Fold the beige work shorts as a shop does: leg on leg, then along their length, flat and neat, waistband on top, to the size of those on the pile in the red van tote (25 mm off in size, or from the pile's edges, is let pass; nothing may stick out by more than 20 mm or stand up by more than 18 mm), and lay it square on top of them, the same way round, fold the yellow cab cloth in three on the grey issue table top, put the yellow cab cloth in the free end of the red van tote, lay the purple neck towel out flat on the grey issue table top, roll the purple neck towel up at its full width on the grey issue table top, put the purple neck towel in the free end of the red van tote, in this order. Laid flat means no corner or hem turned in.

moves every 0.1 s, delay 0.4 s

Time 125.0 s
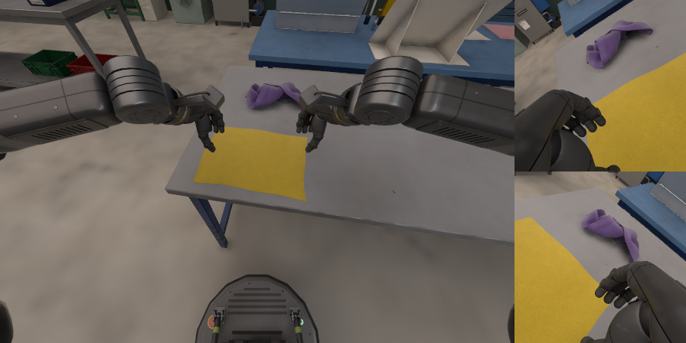C555 R533585334485599501488497599052t514514624i521580625m504581625r488581622l472582609e618546280 L476585335516599501484503401052t515487625i521420626m504420626r487419622l473417610e389545284 E500546

R493502517501490498500 L499503494501513501500
R491503521502487497500r500499500 L499504493502517502500t500499500i500501500m500501500r500501500
R489504523502485497500 L499505492502519503500t500499500
R488505522502485498500t501501500 L499506492502519503500
R488505521502485498500 L500506492502520502500
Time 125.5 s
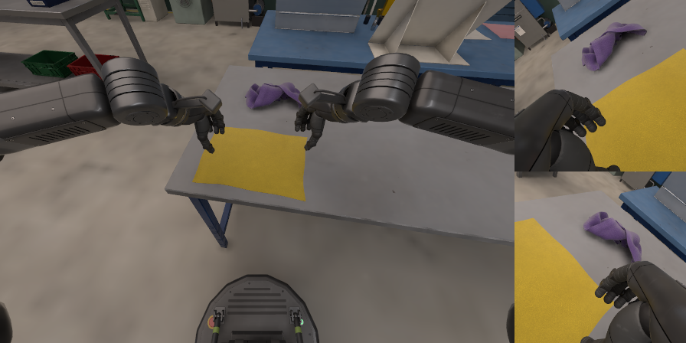C555 R532586338486599501481497598051t514514624i521580625m504580625r488581622l472582609e616546282 L475586334515599500475504403052t515487625i521420626m504420626r487419622l473418610e387546282 E500546

R487505521502485498500l500499500 L500506493502520502500
R485505519502485497500 L500506493502520502500
R484507518502485497500t500501500r500499500 L501507493502519503500t500499500l500501500
R484507516502485497500i500499500m500499500e483502513 L501508493502519503500e498501498
R483507514503484498500e483502512 L501508494502520503500i500501500m500501500r500501500
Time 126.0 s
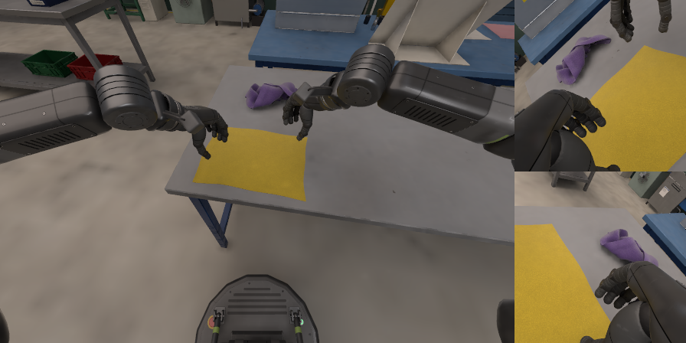C555 R527588349490599500457496590051t515514624i521580625m504580625r488580622l472582609e611548287 L475589331510599500445506417051t515486625i521421626m504420626r487420622l473418610e384549279 E500546

R483507512503484498500 L500508494502520503500
R482508510502485498500 L501508494502520502500
R481508508502485497500 L502508495502519502500
R479509506502485498500 L502509496502520502500
R476509505501484499500 L503510496501520502500
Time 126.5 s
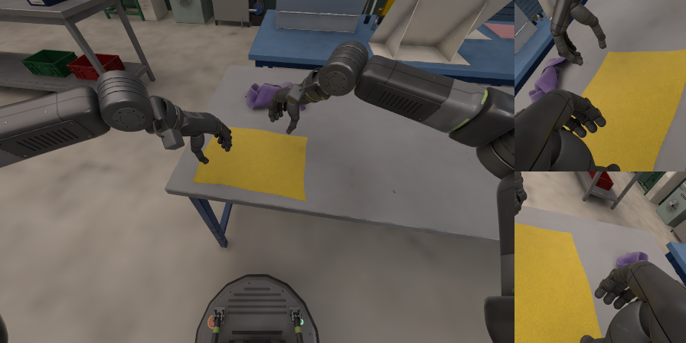C555 R519592357494600501435495575049t515515624i521579625m504579625r488579622l472581609e602550293 L475594328505600500421504439049t515485625i521421626m504421626r487421622l473419610e383550278 E500546

R473510505500484500500 L505510495500519501500
R470511505500484500500 L508511495500519500500
R468513505501483500500 L510511495500520500500
R468514505501483500500 L511512495500520500500
R469514505501483500500 L512512495500520500500
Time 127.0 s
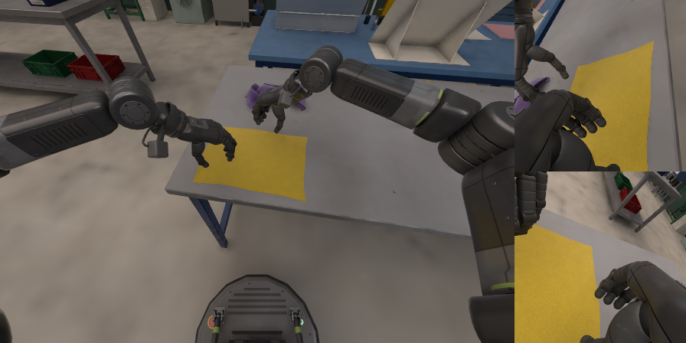C555 R508597361497600502417497556049t515515624i521579625m504579625r488579622l472581609e591554299 L476598326503600501405503468049t515485625i521421626m504421626r487421622l473419610e385553280 E500546

R474514504500484500500 L511512495500519500500e513508512
R479513503500484500500 L509512496500519500500e514507512
R487512501500487500500 L506511497500516500500
R494511500501490501500 L503511498500511500500
R499511499 L501510499500506500500
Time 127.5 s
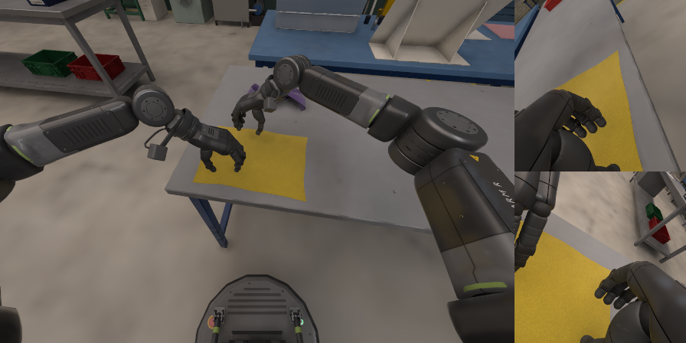C556 R493604363497600501405497531049t515515624i521579625m504579625r488579622l472581609e574560304 L481605324503600500400503500049t515485625i521421626m504421626r487421622l473419610e391558285 E500546

R501511499 L501511499
R501509499 L501510499
R501509499500500500500 L501510499
R501508499 L501508499
R501505499e497501501 L501505499
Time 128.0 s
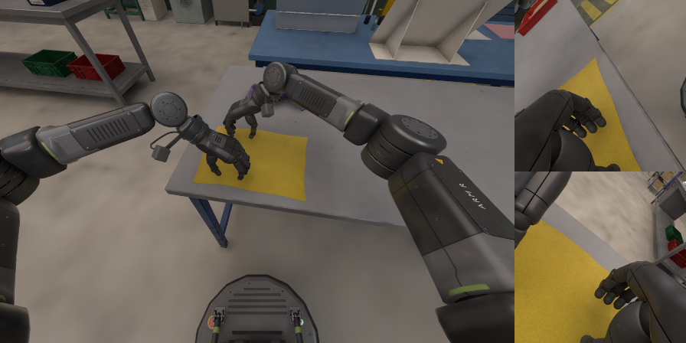C556 R489610364496600501402496517049t515515624i521579625m504579625r488579622l472581609e567564305 L482610323503600499402504517049t515485625i521421626m504421626r487421622l473419610e394562287 E500546

R501503499e498498501 L500504499
Lt500499500
L500503500m500500499
hold
hold
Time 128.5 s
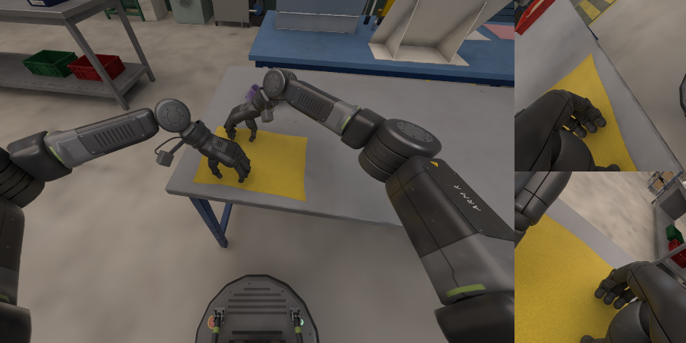C555 R489613364496600501402496517049t515515624i521579625m504579625r488579622l472581609e567565305 L482613324503600500402503517049t515486624i521421626m504421626r487421622l473419610e394563288 E500546

Rt500502500i500499500m500499500r500495500l501495500 Lt500498500i500502500m500501500r500505500l500504500
Rt501511499i500494499m500497499r500494500l501494500 Lt501490499i500506499m500503500r500507500l500507500
Rt500503500i500498500m500499500r500497500l500497500 Lt500497500i500502499m500501500r500503500l500502500
Rt501512499i500494500m500496500r500497500l500497500 Lt501489499i500506499m500503500r500503500l500504500
Rt500499501i500499501m500499501r500501500l500501500 Lt501482497i500510499m500505499r500503500l500504500
Rt500503500i500498500m500499500r500497500l500497500 Lt502477495i499512498m500507499
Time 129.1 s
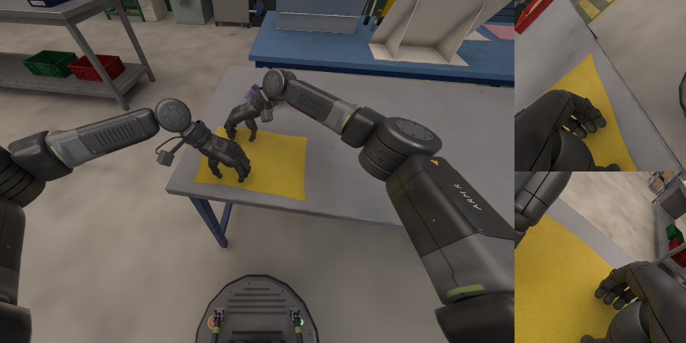C555 R489614365497600501402497517045t515517624i521577625m504578625r488575622l473577609e566565305 L482614324503600500401503517046t515484624i521424626m504423625r487425622l473423610e395563288 E500546

Rt500511498i500493499m500496499r500495500l500495500 Lt500504501i500498500m500501500r500499500l500499500
Rt500499501i500498500m500499500r500497500l500497500 Lt499506502i500498501m500500501r500502500l500501500
Rt500506499i500495499m500497499r500496500l500496500 Lt499500501i500502501m500501501r500506500l500505500
Rt500492502i500503501m500499501r500503500l500503500 Lm500503500
Rt500495501i500501500m500498500r500501500l500501500 Lt500498500i500503500m500502500
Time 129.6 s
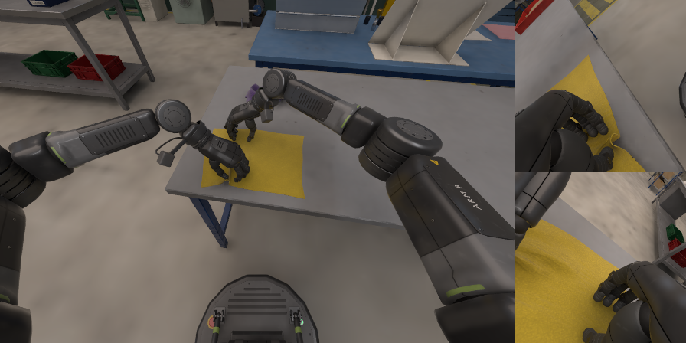C555 R489614364497600501402497517033t515525623i521571625m504574625r488571622l472573609e567565305 L482614324503600499402503517018t516464621i521435624m504429624r487429622l473427610e395564288 E500546

Rt500498501i500500501m500501500r500497500l500497500 Lt500502501i500499500r500499500l500500499
Rt500496501i500499500m500498500r500499500l500499500 Lt500508501i500496500r500497500l500497500
Lt500511502i500495501r500496500l500496500
Rt500495501 Lt499511502i500495501r500497500
Rl500501500 Lt499510502i500496501l500498500
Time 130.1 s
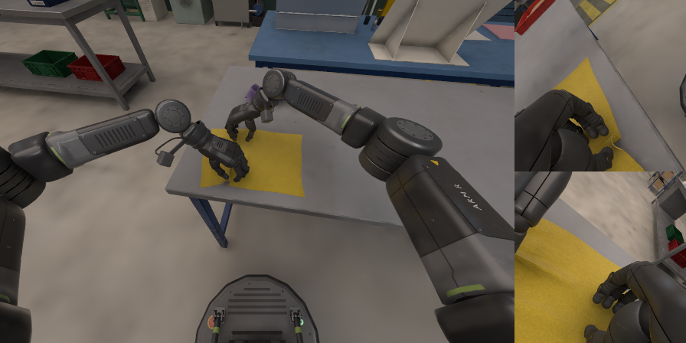C555 R489614364496600501402496517029t515527623i521570625m504572625r488570622l472572609e567565305 L483614324504600499402504517018t516465622i521436625m504430625r487434622l473432609e395564288 E500546

Rt500498501i500498500m500498500r500498500l500499500 Lt500505501i501500500m500502500r500501500l500501500
Rt500502500i500497499r500494500l500494500 Lt500499500i500503499m500501500r500506500l500506500
Rt500499501i500499500r500499500l500499500 Lt501492499i500506499m500502500
Rt500503500i500497500m500499500r500496500l500496500 Lt501485497i500508498m500503499
Rt501510498i500494499m500497499r500497500l500496500 Lt502482495i500509498m500504499
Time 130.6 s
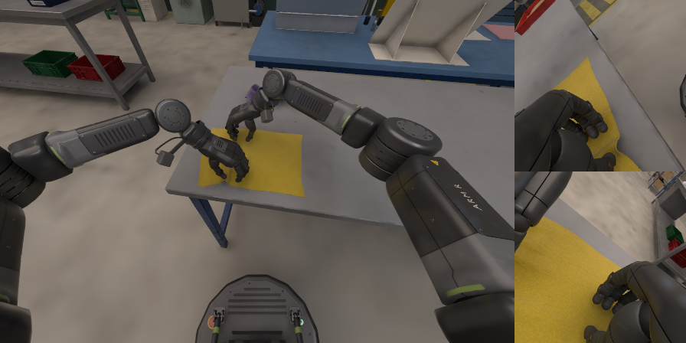C555 R489614364496600501402496517028t515526624i521569625m504570625r488570622l472572609e567565305 L483614324503600499402503517028t515473623i521430626m504431625r487430622l473428609e395563288 E500546

Rt500500501i500499500m500499500r500498500l500498500 Lt502481493i499511497m500506498r500502500l500502500
Rt501507498i500497499m500497499r500497500l500497500 Lt501491496i499507498m500504499r500503500l500503500
Rt501517494i499491497m500494498r500497500l500497500 Lt500494498i500506499m500504500r500503500l500503500
Rt503526489i499485495m500491497 Lt500497499
Rt503524489i499486495m500492497r500498500 Lt501490496i500510497m500504499r500502500l500502500
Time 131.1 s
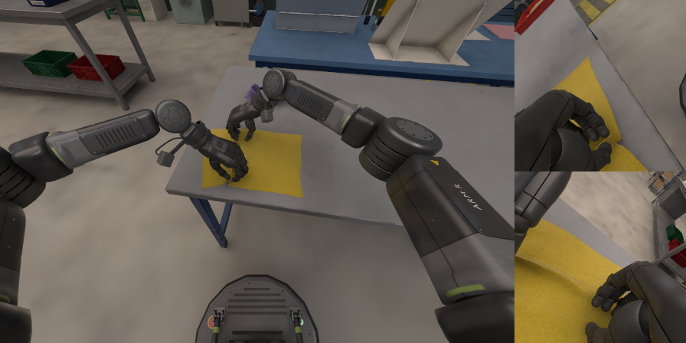C555 R489614364496600501402496517017t516533623i521563625m504567625r488564622l472566609e567565305 L482614324503600499402503517002t517455619i521440623m504436624r487436622l473434609e394564288 E500546

Rm500494499r500498500l501498500 Lt501491497r500503500l500503500
Rt502517492i500488496r500497500l501497500 Lt501496499i500506499m500502500
Rt503519490i500485495m500496499r500497500l500497500 Lt503488494i499511496m500504499r500503500l500502500
Rt503520490i500484495m500496499r500497500l500497500 Lt503483491i499514495m500505499l500502500
Rt503520490m500495499r500497500 Lt503482491m500505499r500502500l500502500
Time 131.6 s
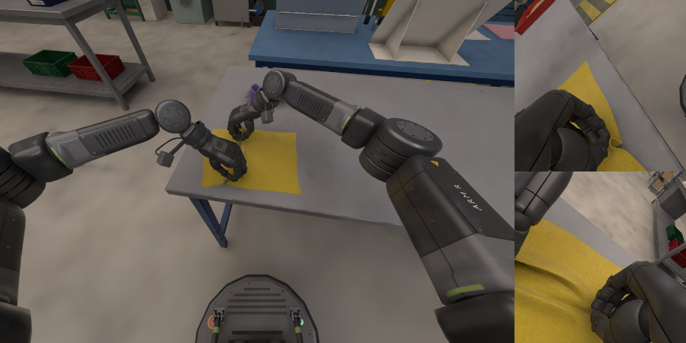C555 R489614364496600501402496517000t516545620i520559623m504557622r488560622l472562609e567565305 L482614324503600499402504517000t516451618i521443623m504442623r487440622l472439609e394564287 E500546

Rt503521489i499483494l500498500 Li499515494m500504499r500502500l500502500
Rt503522489i498482493m500494498r500497500l500497500 Lt504483491i499516493m500505498r500502500l500502500
Li499517493r500502500l500503500
Ri499482493m501494498r500498500l500498500 Lt504483490m500505498r500502500
Rt505523488i500480492m501493498r500498500l500498500
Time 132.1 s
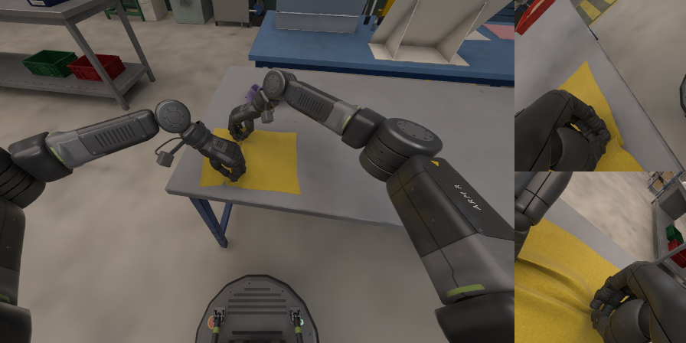C555 R489614364496600501402496517000t516546620i522558624m504556623r488556622l472558609e567565305 L482614324504600499402504517000t515448618i521444624m504445623r487444622l472442609e394564287 E500546

Ri499480492 Lt504483490m501505498
Rt504523487m500492497r500498500l500498500 Lm501505498
hold
Rt504523487 Lt504482490
hold
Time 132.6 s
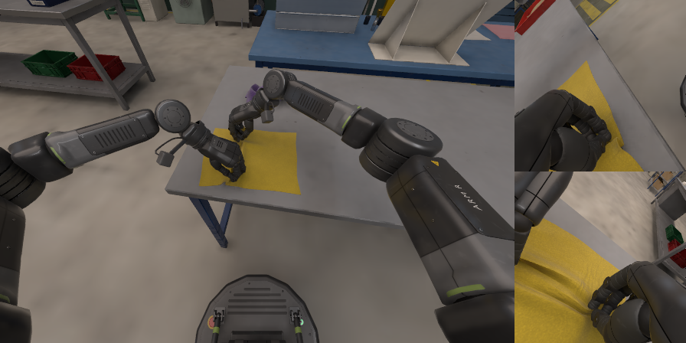C555 R489614364496600501402496517000t516547620i525555625m504555624r488553622l472555610e567565305 L482614324504600499402504517000t515448618i522445624m504445623r487447622l472445609e394564287 E500546

Li498517493r500501500
R501499500i495482492 L501499498m500506498l500501500
R501496500 L501497498
R502492500t505523487 L503493498t505481489i499518492r500501500
R503487499i502480491m501491496r500499500l500499500 L505488498m501506497l500501500
R504483498 L507483498i501519492
R505482498t508524487 L508482498
R507481498m502491496 L510481498t500509506i501503501m500502502r500505500l500505500
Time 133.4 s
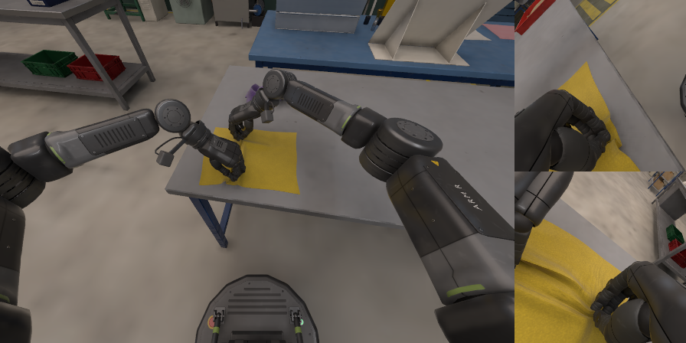C555 R489613364496600500402496517000t511548620i518557625m503555624r488551622l472553610e567565305 L483613323503600499402503517000t514448619i520444625m504446624r487448622l472446609e395563287 E500546

R509480498 L512480497i496499502r500501500l500501500e507490507
R511478497i502479491 L514477497t499514507i496498502m500502501e508487508
R513477496 L515477496t501502501i497506498m500502499
R511481497 L513481497t501507503i498503499m500501499
R507489498i496482492m501490495r500499500 L508490498t501509503i500502500m500500499
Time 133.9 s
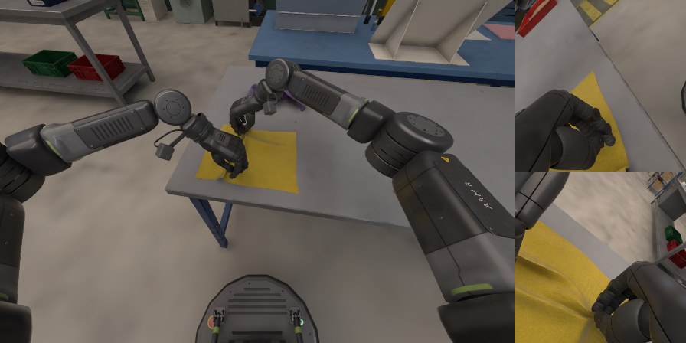C555 R491606364496600501402496517000t511548620i517557625m503555625r488550622l472552610e570561305 L486606323503600499402503517000t515444619i524449625m504448625r487451622l472449610e397560290 E500546

Rt505523487l500499500 Lt500510502m501500500
Li500502500
R500499499m501489495 L500499499i500501500m500500501
Lt499508502
Ri501481491 Lt498508502i501499500
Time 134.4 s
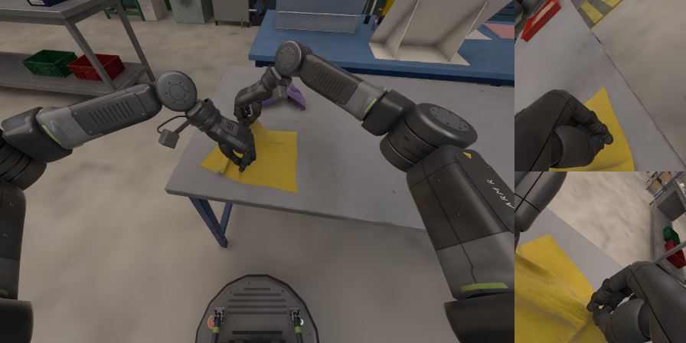C556 R496598363496600501402496517000t512549620i521554625m504556625r488550622l472552610e574558305 L491598322503600499401503517000t514445620i523448626m503448625r487449622l472448609e399556292 E500546

hold
Lt498508502
Rt507523487i497483492m502488494 Lt497508502i501497501
hold
Lt497508502
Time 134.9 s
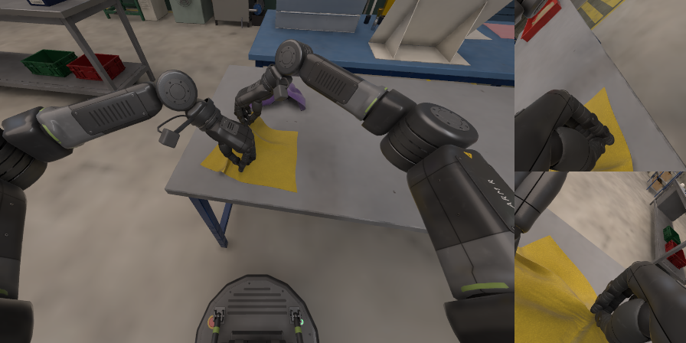C556 R496598363496600501402496517000t512549620i521553625m503557626r488549622l472551610e574558305 L491598322503600499402503517000t514448618i523451625m503450625r487449622l472448609e399556292 E500546

Ri499482491 Li502497501m500497501
R500500499 L500499499t496511502i502495501m500496501r500498500l500498500
R499502499 L499499500t496517502i503491502m499492501r500494500l500495500
R499504499i496484492 L497500500t495519503i501486503m499491502r500492500l501494500
R498505499 L496500501t496515502i499492502m500491501r500492500l501494500
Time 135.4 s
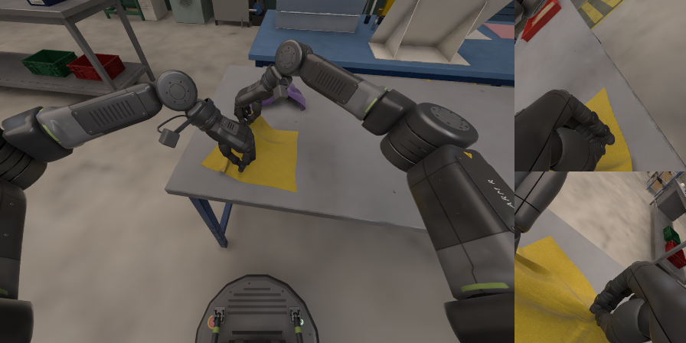C556 R496598363496600501402496517000t510550620i520553625m504557626r488549622l472551610e574558305 L491598322503600499402503517000t514449617i524450625m503451625r487449622l472448609e399556292 E500546

R498505500 L496500501t500508501i498494501m501494500r500494500l500493500
R497505500i495486493 L497499501t502505502i498496501m501494500r500495500l500493500
R498505499 L497500500i498495500r500496500l500494500
R498505499 L497500500t502503502i498498498m500496500r500495500l500495500
R498505499i493489494r500499500 L496500500t502503502i498499498m500496500r500496500l500496500
